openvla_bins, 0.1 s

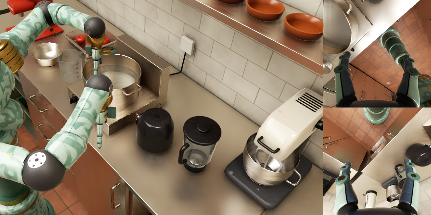R -172 72 945, -8 72 69, 4 -69 73, 83, tips 0 -50 96, 0 49 97. L -229 -136 1172, -8 72 69, -4 69 -73, 83, tips 0 50 96, 0 -49 97. Camera 1120, 7 -72 -69

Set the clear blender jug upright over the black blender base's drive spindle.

127 133 132 128 128 128 255 128 128 128 128 128 128 128 132 132 128 128 128 255 128 128 128 128 128 128
